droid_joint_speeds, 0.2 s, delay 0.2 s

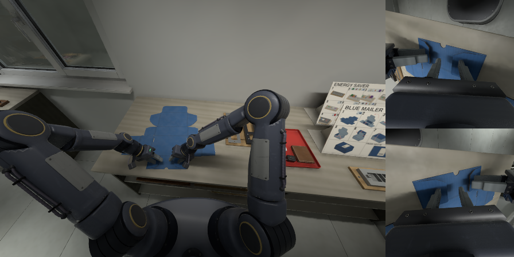R joints -16 52 14 112 0 11 24, 378 102 839, 0 54 -84, 0 84 54, 44. L joints 33 33 15 118 6 34 -26, 375 201 839, 0 -54 -84, 0 84 -54, 43. Torso joints 504. Base. Head 0 50. Camera 50 1 1513, 64 0 -77, 0 -100 0

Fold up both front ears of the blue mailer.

[0.19, -0.37, 0.09, 0.14, 0.02, 0.26, -0.06, 0.60, 0.14, -0.28, 0.01, -0.13, 0.03, 0.43, -0.09, 0.61, 0.000, 0.000, 0.000, 0.00, 0.00, 0.00]
